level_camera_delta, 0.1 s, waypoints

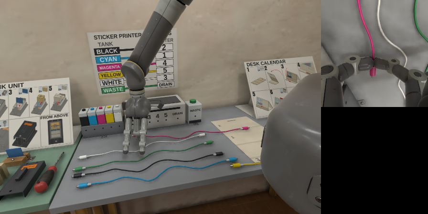R -104 378 643, -2 100 -3, -12 -3 -99, 0, tips 0 -14 158, 30 116 164, 0 7 160, -30 117 163. Base. Camera 405, -2 36 93, 100 6 0

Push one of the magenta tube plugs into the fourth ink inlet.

R529475493491543507501t500503498i500498501m500495498r500502499 B500500500
